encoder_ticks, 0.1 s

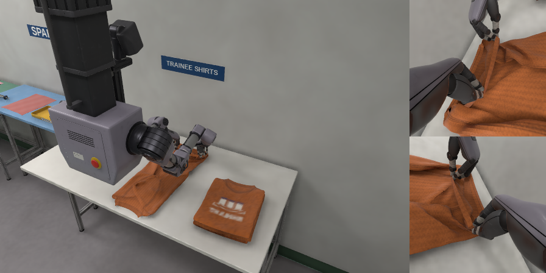R joints 34 -11 64 15 -70 -43, 633 -95 849, 0 0 -100, 70 71 0, 0, tips 14 41 125, 20 48 125, 5 49 126, -11 47 122, -28 48 109. L joints 32 -12 66 14 -70 -43, 624 87 842, 0 0 -100, -71 71 0, 0, tips 13 -40 125, 21 -49 125, 5 -47 125, -11 -47 121, -28 -48 110. Torso joints 496. Base. Camera -657 -765 1900, 76 38 -53, 46 -89 2
2432,1920,2778,2221,1250,1559,0,14,41,125,20,48,125,5,49,126,-11,47,122,-28,48,109,2411,1906,2794,2204,1255,1563,0,13,-40,125,21,-49,125,5,-47,125,-11,-47,121,-28,-48,110,496,0,0,2048

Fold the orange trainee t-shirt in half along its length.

2402,1914,2839,2195,1233,1596,0,19,73,108,19,30,116,5,39,120,-10,47,122,-28,48,109,2412,1900,2799,2181,1264,1600,0,20,-73,108,19,-31,116,5,-39,121,-11,-47,121,-28,-48,110,496,0,0,2048
